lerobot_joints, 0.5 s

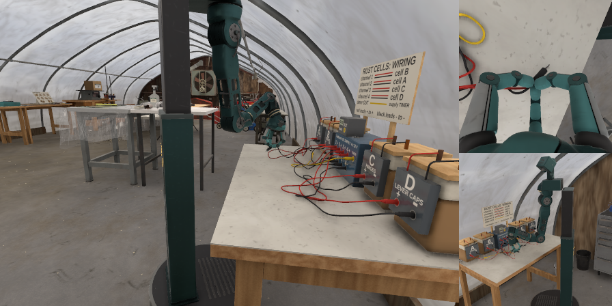R joints -27 4 114 -41 -112 -129, 351 68 69, -22 -10 -97, -69 72 9, 3, tips 0 -12 136, 6 4 133, -8 5 136. Torso joints 710. Base. Camera -206 -926 327, 31 92 -25, 95 -32 2
{"j1.pos": -27.2, "j2.pos": 4.2, "j3.pos": 113.8, "j4.pos": -40.5, "j5.pos": -112.2, "j6.pos": -129.5, "grip.pos": 2, "thumb_x.pos": 0.0, "thumb_y.pos": -12.0, "thumb_z.pos": 135.7, "index_x.pos": 6.5, "index_y.pos": 3.7, "index_z.pos": 133.0, "middle_x.pos": -8.0, "middle_y.pos": 4.6, "middle_z.pos": 136.5, "t1.pos": 710.2, "forward.pos": 0.0, "left.pos": 0.0, "turn_left.pos": 0.0}

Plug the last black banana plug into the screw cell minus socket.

{"j1.pos": -18.6, "j2.pos": 3.4, "j3.pos": 120.0, "j4.pos": -30.5, "j5.pos": -112.3, "j6.pos": -99.3, "grip.pos": 0, "thumb_x.pos": 0.0, "thumb_y.pos": -6.9, "thumb_z.pos": 132.7, "index_x.pos": 3.9, "index_y.pos": 2.0, "index_z.pos": 131.6, "middle_x.pos": 1.0, "middle_y.pos": -0.4, "middle_z.pos": 130.5, "t1.pos": 710.2, "forward.pos": 0.0, "left.pos": 0.0, "turn_left.pos": 0.0}
